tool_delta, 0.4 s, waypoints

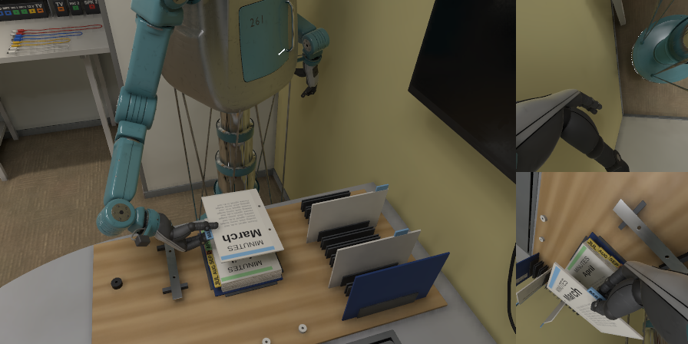R -92 716 612, 95 -11 28, 10 99 4, 0, tips 15 38 124, 21 52 126, 4 52 125. L 152 704 1314, -53 59 61, -65 -74 15, 96, tips 15 12 123, 21 -106 124, 4 -106 125. Base. Camera 1592, 1 66 75, 100 -2 0

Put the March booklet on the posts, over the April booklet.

R500505499500500501500t502517493i499491496m501496498 L500500500 B500500500
